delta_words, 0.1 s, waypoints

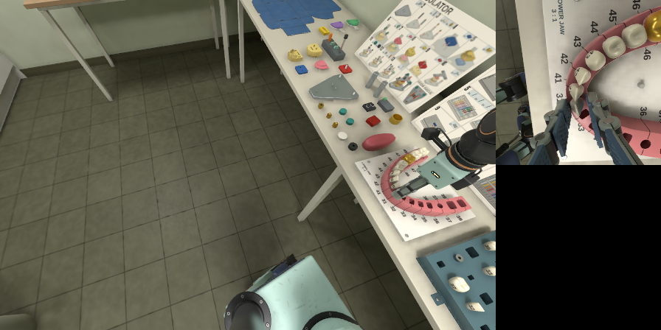R 448 545 222, 0 100 0, 87 0 48, 24. Base. Camera 614, 0 87 49, 100 0 0

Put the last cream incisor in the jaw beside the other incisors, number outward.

R left 1 up 15 tipaway 0 B500500500
